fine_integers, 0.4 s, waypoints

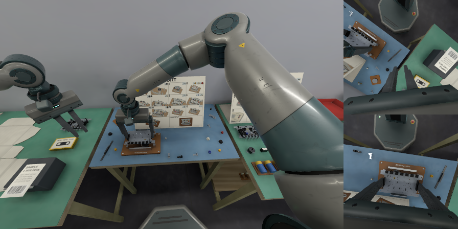R 489 134 75, 0 0 -100, 1 100 0, 119. L 458 360 171, 0 0 -100, -69 72 0, 23. Base. Camera 137 -3 560, 71 -5 -70, -7 -100 0
48905,13368,7458,-227,-31373,56,11887,45800,36018,17070,-11661,29156,-15,2326,0,0,0

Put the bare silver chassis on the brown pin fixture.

48882,13386,6391,-222,-31374,56,10887,45805,36001,17072,-11660,29156,-14,2326,-5,-1,-2
